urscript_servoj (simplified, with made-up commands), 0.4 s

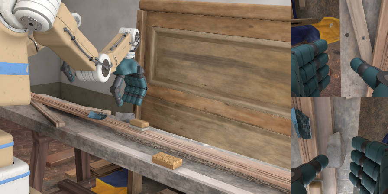R joints 62 -4 59 4 -111 22, 656 -42 109, 0 -1 -100, 100 -2 0, 46, tips 0 -37 180, 43 34 183, 14 34 183, -14 34 183, -43 34 183. L joints 52 26 74 25 -110 8, 690 313 154, 17 0 -99, -99 0 -17, 46, tips 0 37 180, 43 -34 183, 14 -34 183, -14 -34 183, -43 -34 183. Torso joints 322. Camera -546 -1123 505, 76 61 -23, 64 -77 6
right: servoj([1.0784, -0.0775, 1.0374, 0.0648, -1.9398, 0.3837])
right: rq_move(180)
right: set_thumb([0.000, -0.037, 0.180])
right: set_index([0.043, 0.034, 0.183])
right: set_middle([0.014, 0.034, 0.183])
right: set_ring([-0.014, 0.034, 0.183])
right: set_little([-0.043, 0.034, 0.183])
left: servoj([0.9132, 0.4472, 1.2993, 0.4327, -1.9169, 0.1444])
left: rq_move(181)
left: set_thumb([0.000, 0.037, 0.180])
left: set_index([0.043, -0.034, 0.183])
left: set_middle([0.014, -0.034, 0.183])
left: set_ring([-0.014, -0.034, 0.183])
left: set_little([-0.043, -0.034, 0.183])
set_torso([0.322])

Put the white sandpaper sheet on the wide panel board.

right: servoj([1.0776, -0.0758, 1.0387, 0.0673, -1.9400, 0.3831])
right: rq_move(179)
right: set_thumb([0.000, -0.038, 0.180])
right: set_index([0.043, 0.035, 0.183])
right: set_middle([0.014, 0.035, 0.183])
right: set_ring([-0.014, 0.035, 0.183])
right: set_little([-0.043, 0.035, 0.183])
left: servoj([0.9154, 0.4439, 1.2961, 0.4295, -1.9158, 0.1444])
left: rq_move(180)
left: set_thumb([0.000, 0.038, 0.180])
left: set_index([0.043, -0.034, 0.184])
left: set_middle([0.014, -0.035, 0.183])
left: set_little([-0.043, -0.034, 0.184])
